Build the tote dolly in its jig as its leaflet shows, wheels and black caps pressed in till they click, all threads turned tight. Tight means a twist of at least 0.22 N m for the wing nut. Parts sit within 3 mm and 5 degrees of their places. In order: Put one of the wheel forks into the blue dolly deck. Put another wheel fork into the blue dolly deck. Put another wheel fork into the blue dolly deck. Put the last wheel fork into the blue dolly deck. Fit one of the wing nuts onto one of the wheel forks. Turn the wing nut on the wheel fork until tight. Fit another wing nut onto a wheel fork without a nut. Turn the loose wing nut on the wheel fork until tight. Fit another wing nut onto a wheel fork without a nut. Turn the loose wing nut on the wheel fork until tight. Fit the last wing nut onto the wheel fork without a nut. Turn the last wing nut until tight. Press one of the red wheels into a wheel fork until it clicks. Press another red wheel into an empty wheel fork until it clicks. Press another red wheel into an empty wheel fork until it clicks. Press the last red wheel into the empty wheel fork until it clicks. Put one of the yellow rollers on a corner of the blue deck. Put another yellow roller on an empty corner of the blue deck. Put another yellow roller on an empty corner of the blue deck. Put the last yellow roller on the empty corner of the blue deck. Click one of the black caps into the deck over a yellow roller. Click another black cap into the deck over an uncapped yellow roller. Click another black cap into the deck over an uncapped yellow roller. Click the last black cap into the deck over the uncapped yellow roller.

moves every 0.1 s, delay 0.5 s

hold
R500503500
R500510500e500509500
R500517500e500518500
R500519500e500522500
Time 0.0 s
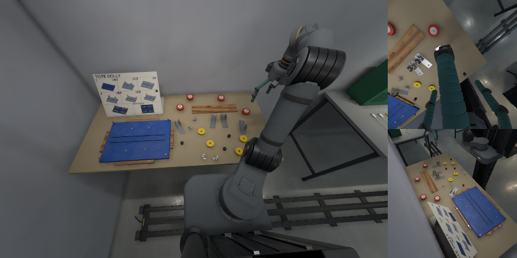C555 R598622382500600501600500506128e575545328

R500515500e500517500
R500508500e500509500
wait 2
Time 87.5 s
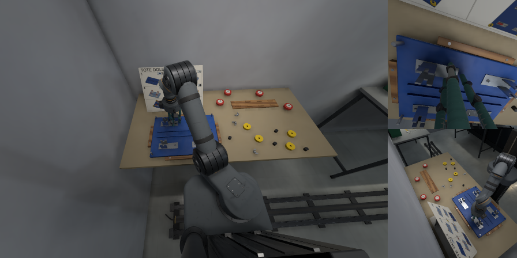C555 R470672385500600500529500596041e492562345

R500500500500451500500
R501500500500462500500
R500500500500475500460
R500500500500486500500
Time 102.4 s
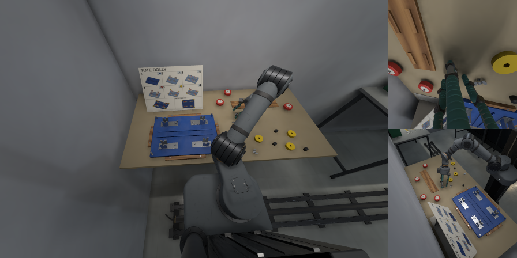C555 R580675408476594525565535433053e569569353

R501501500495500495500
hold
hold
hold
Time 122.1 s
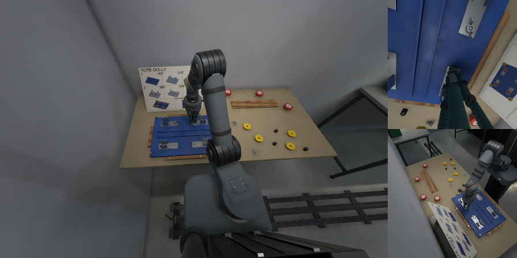C555 R500672387500600501411500545018e514555348

R500500500500555500500
R500500500500555500500
R500500500500555500500
R500500500500555500500
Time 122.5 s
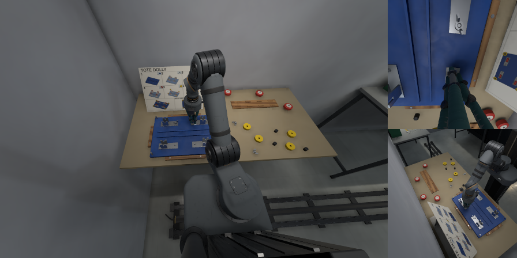C555 R500672387500600500435500576017e512555348

R500500501500555500500
R500500501501555500500e494502496
R500500500501555500500
R500500500501555500500
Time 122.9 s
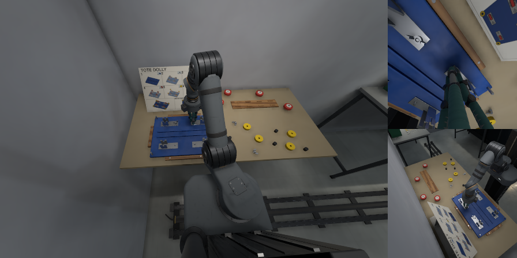C555 R500672387500600500512500599017e511556348

R500500500501555500500
R500500500501555500500
R501500500501554499500
R501500500501555499500
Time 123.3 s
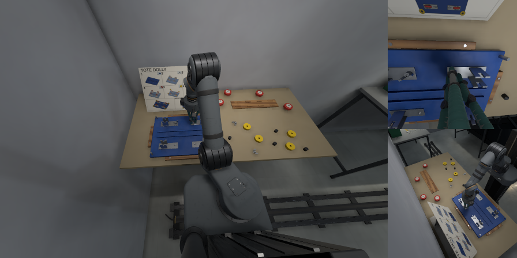C555 R500672387500600500581500558017e509557347

R501500500501555499500
R501500500501555499500
R501500500501555499500
R501500500501555498500
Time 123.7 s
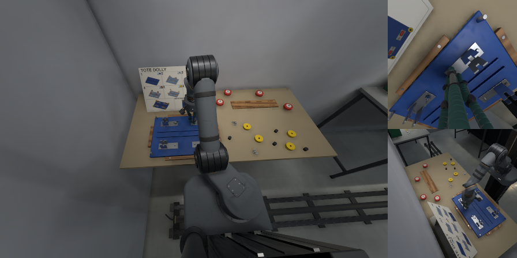C555 R500672387500600499595500469017e508558346

R500500499501555498500
R500500499500555499500
R500500499500554499500
R500500499500554499500
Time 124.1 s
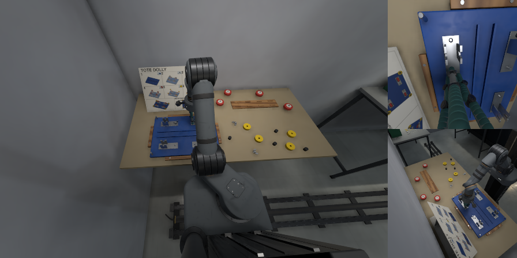C555 R500672387499600499550500413017e507559344

R500500499500550499500e495506494
R500500499500543499524
R500500499500531499500
R500500500500520499500
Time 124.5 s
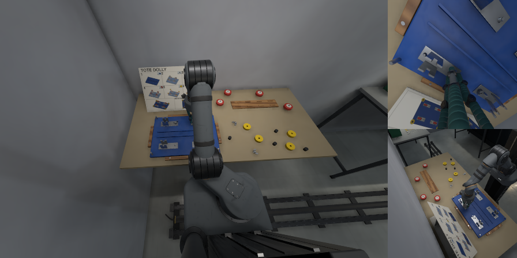C555 R500672387499600500470500405017e506560343

R500500500500510499500
R500500500500501499500
R500500500500487500500
R500500500500473500500
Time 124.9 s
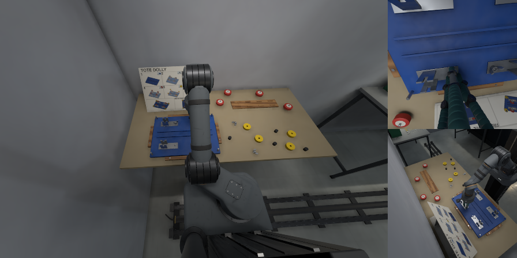C555 R500672387499600500416500446021e505562341

R500500500499459500500
R500500501499449500500
R500500501500446500500
R500500500500446501500
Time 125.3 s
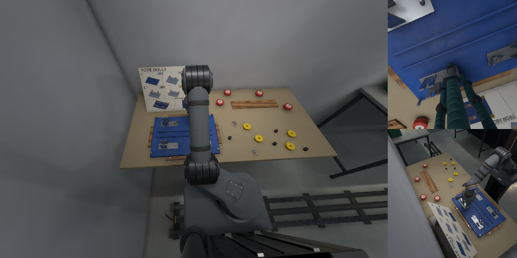C555 R500672387500600500411500455041e504562341

R500500500499445501500
R500500500500445500500
R499500501500445500500
R499500499499445500500
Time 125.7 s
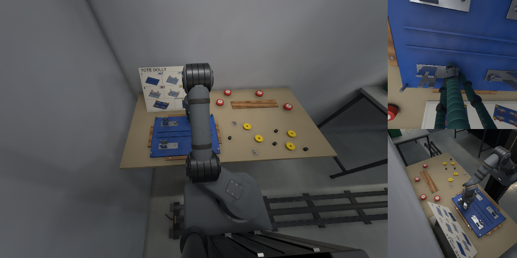C555 R500672387500600500456500410041e505561342

R500500500499446500500
R501500501499446501500
R500500500499445501500
R500500500500445501500
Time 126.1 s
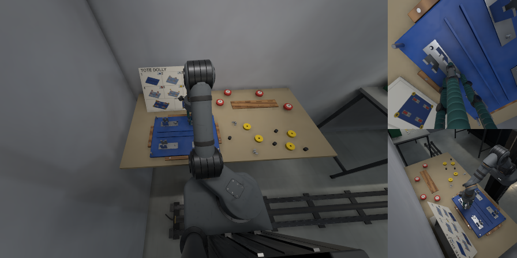C555 R500672387500600500537500407041e506559343

R500500500500446500500
R500500500499446500500
R500500501499445500500
R500500500499445501500
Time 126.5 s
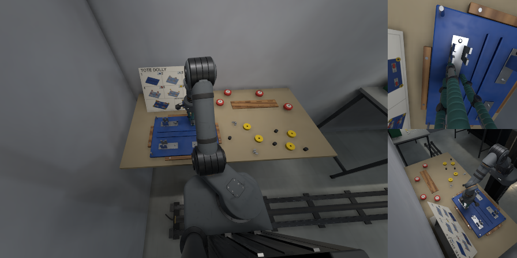C555 R500672387500600500594500465041e507558345

R500500500499446501500
R500500500500446500500
R499500500500445500500e501499500
R499500500499445500500
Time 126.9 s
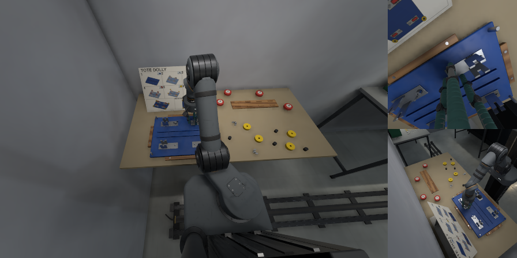C555 R500672387501600500584499554041e509557347

R500500500499445500500
R501500500500446500500
R500500500500448501500
R499500500499451500500
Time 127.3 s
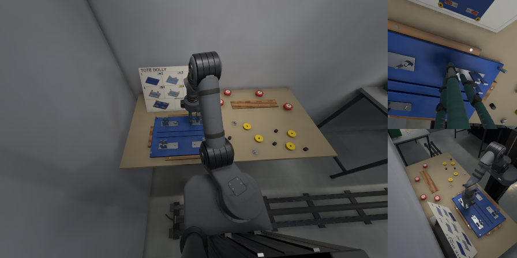C555 R500672387500600500517499599041e510556347

R500500501499462500500
R500500500500475500460
R500500500500486500500
R500500500500493500500
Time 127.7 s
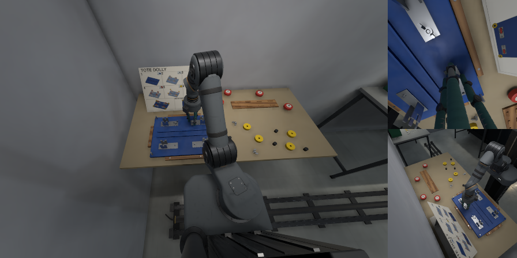C555 R500672387500600500440500580041e512556348

R500500500500497500500
hold
hold
hold
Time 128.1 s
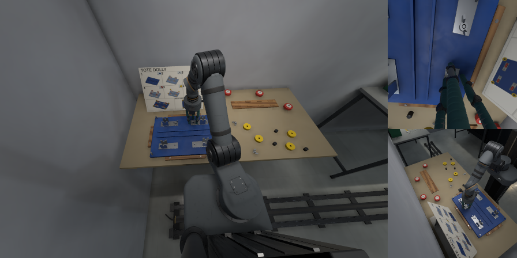C555 R500672387501600500413500549038e513556349

hold
R500500500500520501500
R500500500500540501500
R500500500500550500500
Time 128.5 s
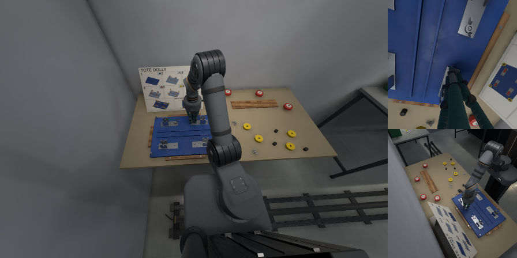C555 R500672387501600500411500545018e513556349

R500500500500553500500
R500500500501554500500
R500500500501555500500e493501495
R500500500501555500500
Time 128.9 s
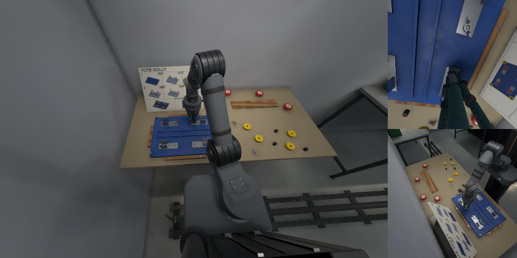C555 R500672387500600500428500569017e513556349

R500500500501555500500
R500500500501554500500
R500500500501554499500
R500500500501555499500
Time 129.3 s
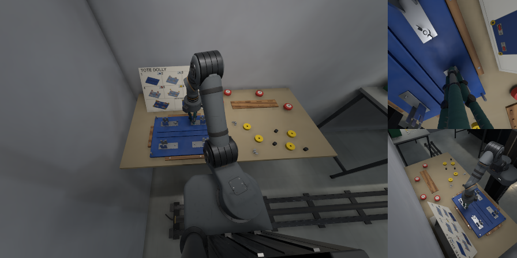C555 R500672387500600500501500600017e511556348

R500500500501555499500
R500500500501555499500
R500500500501555499500
R500500500501555499500
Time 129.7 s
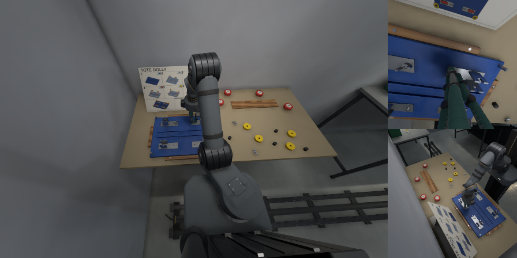C555 R500672387500600500567500574017e509557347

R500500500501554499500
R500500500501554499500
R500500500500555499500
R500500500500555499500
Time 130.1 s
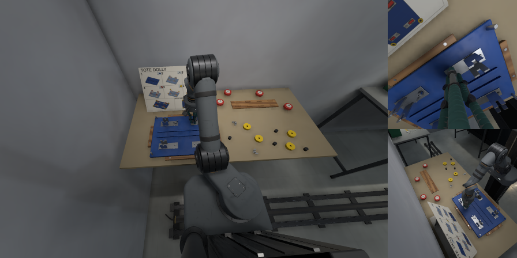C555 R500672387500600500600500500017e508558346

R500500500500555499500
R500500500500555499500
R500500500500555499500
R500500500500555499500
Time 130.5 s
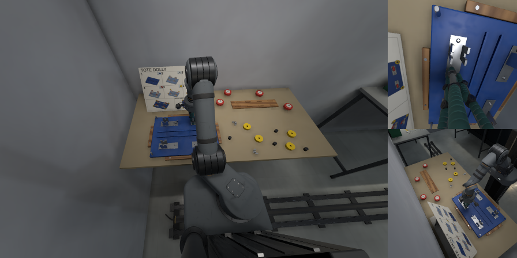C555 R500672387499600500568500426017e507559344

R500500500500554499500
R500500500499550499500
R500500500499543499524
R500500499499531500500
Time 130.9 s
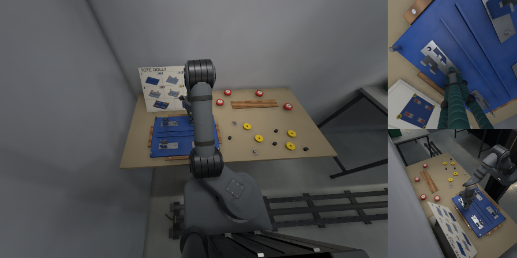C555 R500672387499600500481500402017e506560343

R500500499499520500500
R501500499500510500500
R500500500500500500500
R500500500500487500500
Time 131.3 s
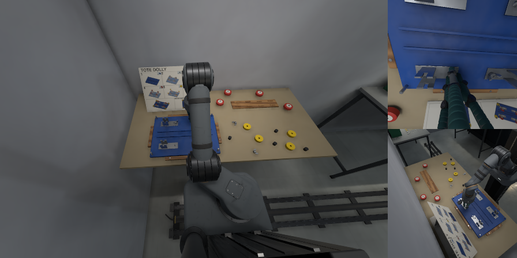C555 R500672387500600501419501441018e504561341

R500500501500473500500
R500500500500459500500e500500501
R500500500499450500500
R499500500499446500500
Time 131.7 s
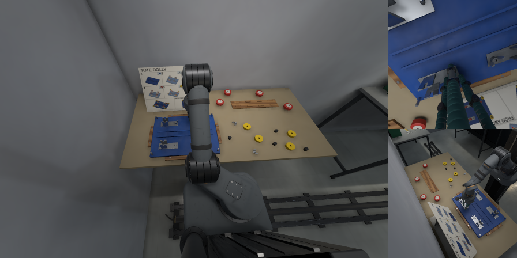C555 R500672387500600500410500457041e504561341

R501500500500445500500
R501500500500445500500
R500500500500446500500
R500500500499446501500
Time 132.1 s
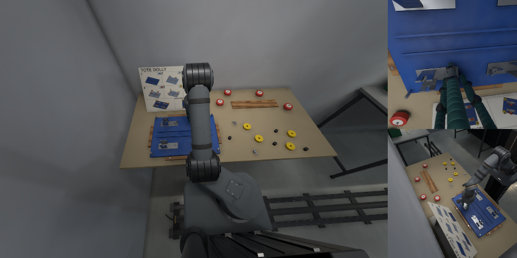C555 R500672387500600500440500420041e504561342

R500500500499445501500
R500500501500445501500
R500500500500446500500
R500500500499446500500
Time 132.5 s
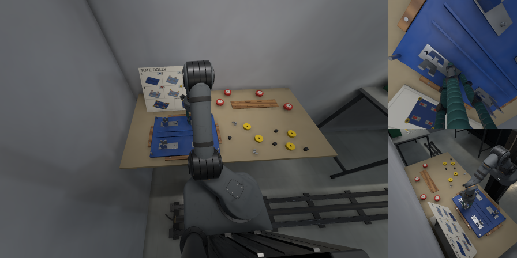C555 R500672387501600500518500402041e505559343

R500500500499445500500
R501500500499445500500
R501500500500445501500
R500500500500446501500
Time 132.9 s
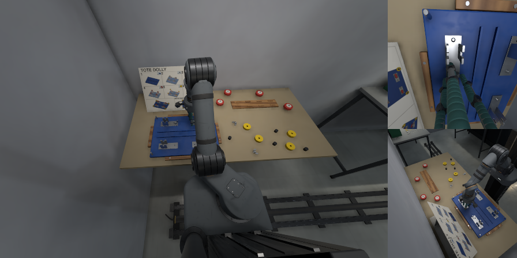C555 R500672387500600501585500447041e507558345

R500500500499446500500
R500500500499445500500
R500500501499445500500e502500502
R501500501500445500500
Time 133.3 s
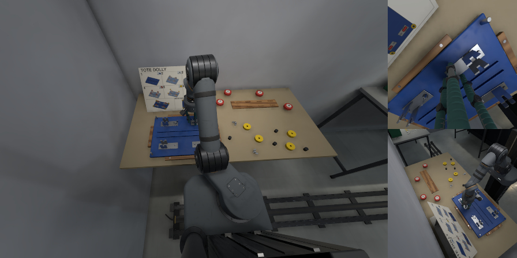C555 R500672387500600500593500537041e509557346

R500500500500445500500
R501500500499446500500
R501500500499446500500
R500500500499448501500
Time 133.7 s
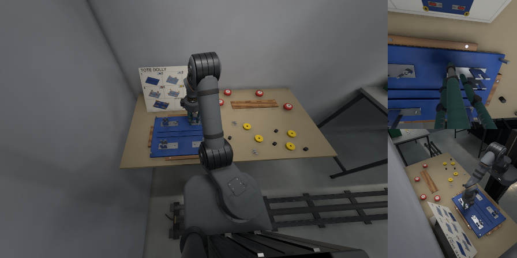C555 R500672387500600500536500593041e510556347

R500500500499451501500
R500500500500462500500
R500500500500475500460
R499500500500486500500
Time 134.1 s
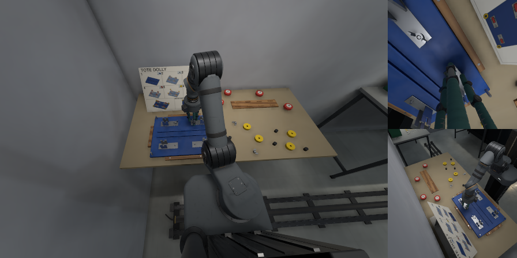C555 R500672387501600500465500594041e512556348

R500500500500493500500
R501500500500497500500
hold
hold
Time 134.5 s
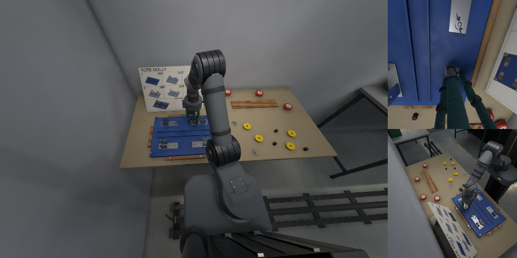C555 R500672387500600500414500550041e514556349

hold
hold
hold
R500500501501519500500
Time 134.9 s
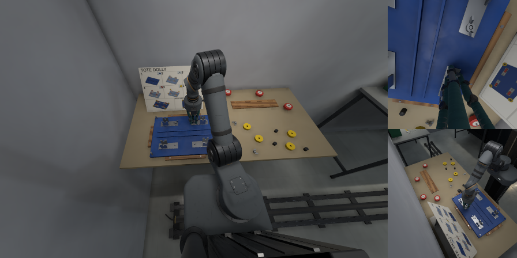C555 R500672387500600500410500544019e514556349

R500500501501539500500
R500500500501548499500
R500500500501551499500
R500500500501553499500
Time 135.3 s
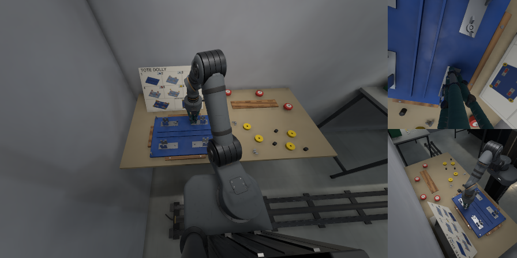C555 R500672387500600500410500544017e514556349

R500500500500553499500e492501496
R500500500500552499500
R500500500500552499500
R500500500500553499500
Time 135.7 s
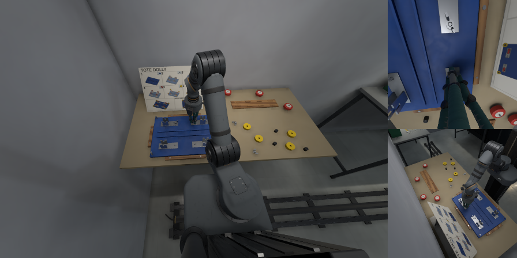C555 R500672387500600500448500586017e513556349

R500500500500553499500
R500500500500552499500
R500500500500552499500
R500500500500553499500
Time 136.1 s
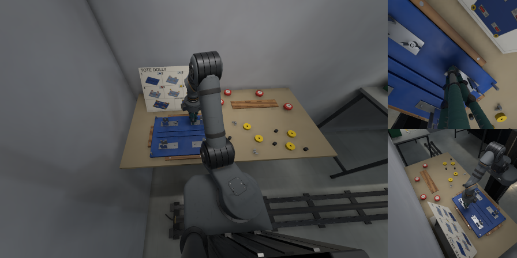C555 R500672387499600500525500597017e511556348

R500500500500553499500
R500500500500553499500
R500500499500553500500
R500500499500552500500
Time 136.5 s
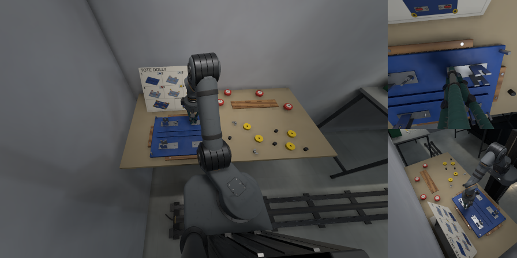C555 R500672387499600500587500550017e509557346

R500500499500552500500
R500500499500553500500
R500500499500553500500
R500500499500553500500
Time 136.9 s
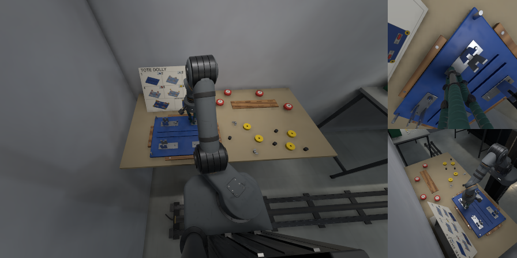C555 R500672387500600501596500472017e507558345

R500500499500553500500
R500500499500553500500
R500500499500552500500e496506494
R500500499501548500500
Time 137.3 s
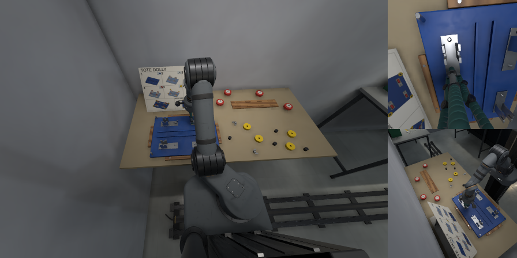C555 R500672387500600500538500408017e506559344

R499500499501541500500
R499500499500531500500
R499500499500521500500
R499500499500511500500
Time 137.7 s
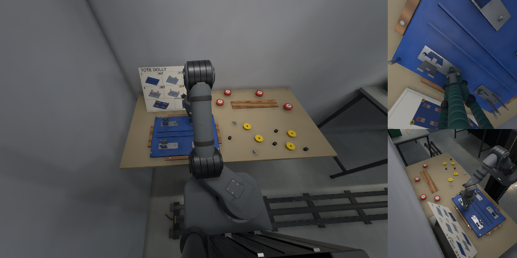C555 R500673387500600500470500405017e505561343

hold
R499500499501503500500
hold
hold
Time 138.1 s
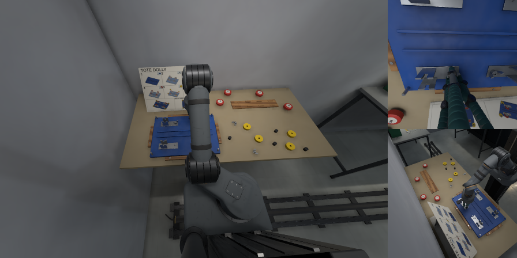C555 R500673387500600500426500432017e504562342

R499500500501503500512
hold
hold
R499500500500500501500
hold
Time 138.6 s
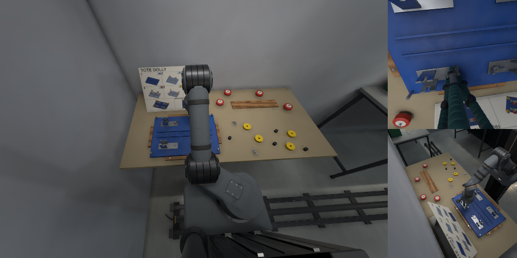C555 R500673387501600500423500436017e504562342

R500500500500500500500
hold
hold
hold
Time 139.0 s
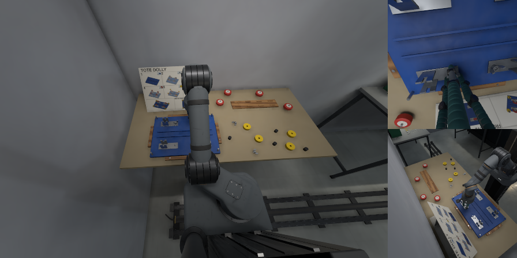C555 R500673387500600500422500438029e504562342

R501485500
R501471500
R500465500
R500468500
